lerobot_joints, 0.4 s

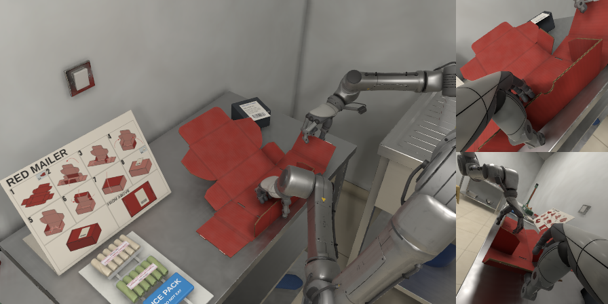R joints 22 55 -34 98 112 -48 -61, 554 -233 81, 3 42 -91, 32 86 41, 25, tips 15 22 122, 17 78 123, 7 47 80, -11 43 71. L joints 14 20 -49 109 5 -70 43, 516 37 19, -6 -10 -99, -95 30 2, 73, tips 11 -5 134, 25 -94 135, 6 -94 133, -11 -90 131. Torso joints 901. Base. Camera 68 854 1001, 48 -60 -64, -78 -62 1
{"right_j1.pos": 21.7, "right_j2.pos": 54.8, "right_j3.pos": -34.2, "right_j4.pos": 97.7, "right_j5.pos": 112.2, "right_j6.pos": -48.4, "right_j7.pos": -61.3, "right_grip.pos": 24, "right_thumb_x.pos": 14.9, "right_thumb_y.pos": 21.7, "right_thumb_z.pos": 122.2, "right_index_x.pos": 17.0, "right_index_y.pos": 78.4, "right_index_z.pos": 123.4, "right_middle_x.pos": 6.7, "right_middle_y.pos": 46.8, "right_middle_z.pos": 80.2, "right_ring_x.pos": -10.9, "right_ring_y.pos": 43.5, "right_ring_z.pos": 71.4, "left_j1.pos": 14.0, "left_j2.pos": 19.6, "left_j3.pos": -49.3, "left_j4.pos": 108.6, "left_j5.pos": 4.6, "left_j6.pos": -70.1, "left_j7.pos": 43.4, "left_grip.pos": 70, "left_thumb_x.pos": 11.1, "left_thumb_y.pos": -4.8, "left_thumb_z.pos": 133.8, "left_index_x.pos": 24.8, "left_index_y.pos": -94.2, "left_index_z.pos": 135.5, "left_middle_x.pos": 6.1, "left_middle_y.pos": -93.5, "left_middle_z.pos": 133.3, "left_ring_x.pos": -10.9, "left_ring_y.pos": -89.8, "left_ring_z.pos": 131.1, "t1.pos": 901.4, "forward.pos": 0.0, "left.pos": 0.0, "turn_left.pos": 0.0}

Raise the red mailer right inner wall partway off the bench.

{"right_j1.pos": 26.3, "right_j2.pos": 55.9, "right_j3.pos": -38.3, "right_j4.pos": 106.9, "right_j5.pos": 106.6, "right_j6.pos": -42.3, "right_j7.pos": -47.9, "right_grip.pos": 22, "right_thumb_x.pos": 14.8, "right_thumb_y.pos": 22.9, "right_thumb_z.pos": 121.7, "right_index_x.pos": 17.0, "right_index_y.pos": 78.3, "right_index_z.pos": 123.5, "right_middle_x.pos": 6.9, "right_middle_y.pos": 46.8, "right_middle_z.pos": 80.4, "right_ring_x.pos": -11.1, "right_ring_y.pos": 43.5, "right_ring_z.pos": 71.6, "left_j1.pos": 14.2, "left_j2.pos": 19.5, "left_j3.pos": -49.3, "left_j4.pos": 107.9, "left_j5.pos": 5.8, "left_j6.pos": -70.2, "left_j7.pos": 43.1, "left_grip.pos": 70, "left_thumb_x.pos": 10.7, "left_thumb_y.pos": -4.6, "left_thumb_z.pos": 133.9, "left_index_x.pos": 24.9, "left_index_y.pos": -94.0, "left_index_z.pos": 135.5, "left_middle_x.pos": 6.9, "left_middle_y.pos": -94.8, "left_middle_z.pos": 134.9, "left_ring_x.pos": -11.0, "left_ring_y.pos": -89.6, "left_ring_z.pos": 131.1, "t1.pos": 901.3, "forward.pos": 0.0, "left.pos": 0.0, "turn_left.pos": 0.0}
